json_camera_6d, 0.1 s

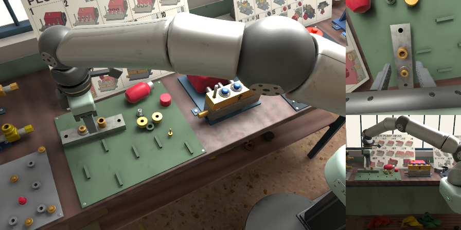R -203 11 687, -1 59 80, 37 75 -55, 48. Camera 621, 1 -60 -80
{"arm": {"position": [-0.203, 0.011, 0.687], "rotation": [0.929, -0.292, 0.226, 0.369, 0.750, -0.549], "gripper": 0.048}}

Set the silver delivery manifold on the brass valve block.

{"arm": {"position": [-0.203, 0.024, 0.705], "rotation": [0.929, -0.291, 0.228, 0.370, 0.750, -0.548], "gripper": 0.048}}
